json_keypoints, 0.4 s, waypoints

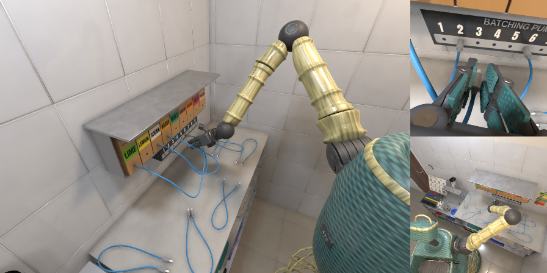R 666 -513 284, 74 -30 -61, -46 -88 -13, 16. Base. Camera 501 319 919, 10 -81 -57, -99 -10 -2
{"arm": {"points": [577.5, -477.1, 356.6, 674.5, -496.9, 286.4, 657.7, -528.7, 281.6]}, "base": [0.0, 0.0, 0.000]}

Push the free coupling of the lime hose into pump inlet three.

{"arm": {"points": [624.9, -495.9, 296.3, 732.2, -525.2, 250.1, 725.1, -543.9, 249.9]}, "base": [0.2, 0.0, 0.000]}
